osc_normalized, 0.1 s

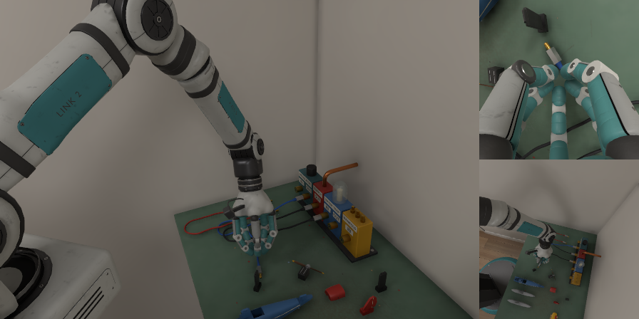R 496 -205 50, -37 -15 -92, 85 36 -40, 14, tips 0 -15 147, 15 -5 147, 9 12 147, -9 13 147, -14 -4 148. Base. Camera -115 -428 662, 81 33 -48, 32 -94 -9

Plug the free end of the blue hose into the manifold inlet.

[0.000, -0.002, -0.034, -0.011, 0.006, 0.000, 1.00, 0.000, 0.060, -0.031, -0.077, 0.022, -0.037, -0.050, -0.065, -0.043, 0.049, -0.066, -0.037, 0.084, 0.022, -0.043, 0.000, 0.000, 0.000]
